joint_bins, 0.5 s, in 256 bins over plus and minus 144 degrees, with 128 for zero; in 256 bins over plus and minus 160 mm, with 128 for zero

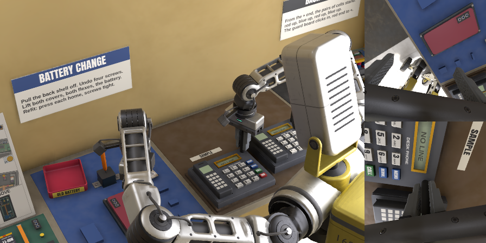R joints 124 40 -120 114 -69 75 152, 394 -158 59, 1 0 -100, 100 4 1, 14. L joints 132 56 -110 100 -65 101 -111, 410 280 186, 0 0 -100, 45 -89 0, 110. Torso joints 221. Base. Camera -405 1052 1235, 52 -61 -60, -77 -64 -1

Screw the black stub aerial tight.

128 128 128 128 128 128 128 94 128 128 128 128 128 128 128 255 128 128 128 128
